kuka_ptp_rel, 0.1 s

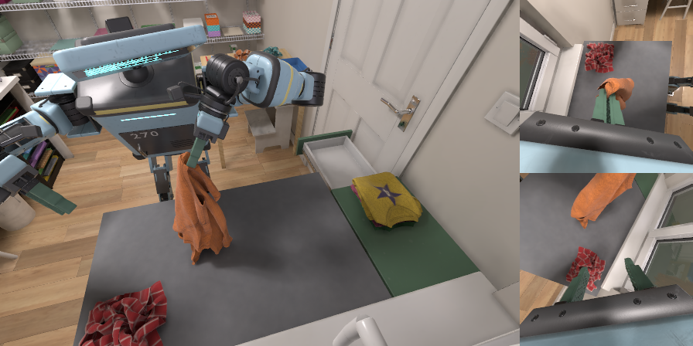R joints 118 38 -53 99 -83 90 -81, 539 -122 1148, 26 54 -80, 51 63 59, 64. L joints 138 52 -75 113 109 -76 -28, 476 141 1164, 31 -51 -80, -93 -1 -36, 3. Torso joints 384. Base. Camera 906 203 1553, -67 15 -73, 22 97 0

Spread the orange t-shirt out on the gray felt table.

R: PTP_REL {A1 -1.77, A2 1.05, A3 0.83, A4 0.66, A5 1.36, A6 -1.31, A7 1.69}
R: GRIP(66.4)
L: PTP_REL {A1 1.12, A2 -0.52, A3 -0.09, A4 -0.43, A5 -0.85, A6 -1.55, A7 0.10}
L: GRIP(4.4)
